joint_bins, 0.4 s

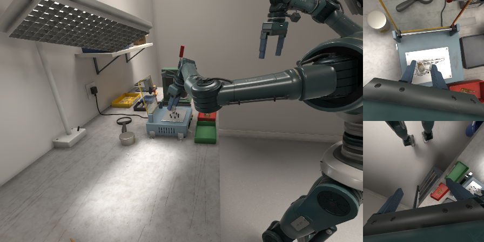R joints 124 13 -88 94 -56 97 -96, 352 12 365, 0 0 -100, 0 100 0, 110. L joints 74 48 -69 80 -121 83 54, 611 352 137, 36 17 -92, 41 -91 -1, 38. Torso joints 479. Camera -116 803 476, 74 -51 -44, -58 -81 -3

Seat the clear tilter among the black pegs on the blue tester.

128 128 128 128 128 128 128 255 126 123 127 123 125 125 129 82 128
